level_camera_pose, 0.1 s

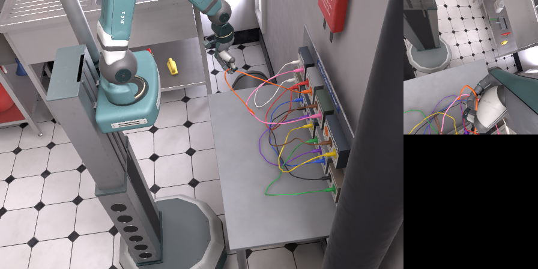R -11 958 1062, 41 78 -46, -40 61 68, 0, tips 17 41 107, 19 51 108, 7 45 63. Camera 1359, -10 76 64, 99 13 0
R497740516541578454460561568000t500500500i500500500m500500500

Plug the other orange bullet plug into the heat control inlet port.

R497739516541579454460561569000t501505497i501494497
